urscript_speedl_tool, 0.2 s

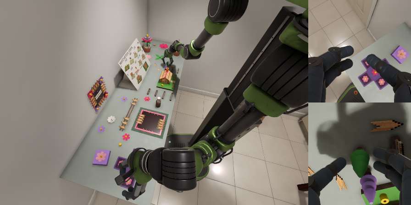R 181 888 1210, 1 100 0, 88 -1 -47, 41, tips 0 -30 145, 12 29 147, -12 29 147. L -65 514 60, -42 85 -31, -59 0 81, 20, tips 0 19 145, 12 -18 147, -12 -18 147. Base. Camera 935, 4 79 61, 100 -5 0

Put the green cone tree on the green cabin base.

speedl(in_tool([0.000, 0.000, 0.000, 0.00, 0.00, 0.00]), a=5) # right
rq_move(175) # right
set_thumb([0.000, 0.010, 0.000]) # right
set_index([0.000, -0.014, 0.002]) # right
set_middle([0.000, -0.009, 0.000]) # right
speedl(in_tool([0.000, 0.000, 0.000, 0.00, 0.00, 0.00]), a=5) # left
rq_move(215) # left
set_thumb([0.000, 0.000, 0.000]) # left
set_index([0.000, 0.000, 0.000]) # left
set_middle([0.000, 0.000, 0.000]) # left
set_base([0.000, 0.000, 0.00])
